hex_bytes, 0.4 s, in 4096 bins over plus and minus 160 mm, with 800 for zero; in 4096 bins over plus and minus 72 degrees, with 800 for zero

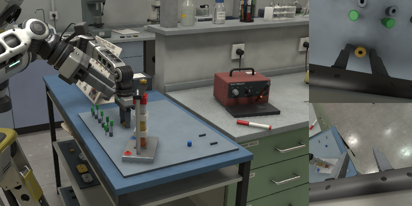R -110 263 826, 78 62 8, 11 0 -99, 55. L -120 582 1350, 0 100 0, -44 0 90, 43. Base. Camera 607, 0 34 94, 100 0 0

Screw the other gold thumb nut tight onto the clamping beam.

8008008008008008008077FF7FE7DD800800800DA6800800800
